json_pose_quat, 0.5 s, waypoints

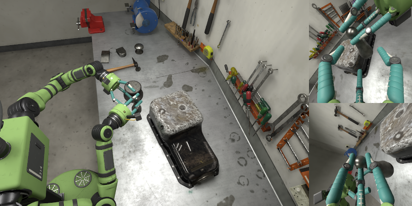R 558 169 287, 70 70 -16, 55 -67 -50, 30. L 530 210 243, 62 -74 -26, -77 -63 -5, 88. Camera 486 -376 1042, 16 55 -82, 97 -22 4
{"right": {"position": [0.558, 0.169, 0.287], "rotation": [0.394, -0.756, -0.098, -0.513], "gripper": 0.030}, "left": {"position": [0.530, 0.210, 0.243], "rotation": [0.244, 0.711, -0.354, 0.556], "gripper": 0.088}}

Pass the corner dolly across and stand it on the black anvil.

{"right": {"position": [0.555, 0.168, 0.292], "rotation": [0.396, -0.754, -0.099, -0.516], "gripper": 0.021}, "left": {"position": [0.528, 0.209, 0.244], "rotation": [0.243, 0.711, -0.354, 0.557]}}
